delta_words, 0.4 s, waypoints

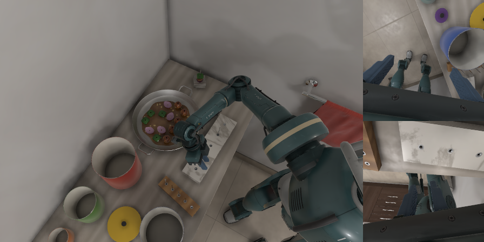R 99 967 308, 40 87 -28, 27 18 95, 26. L 27 780 -73, 0 100 0, -42 0 91, 110. Base. Camera 1083, 0 89 46, 100 -1 0

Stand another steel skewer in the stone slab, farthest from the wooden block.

R left 59 up 38 near 122 tipaway 6 cw 26 tipright 5 L right 0 B500500500
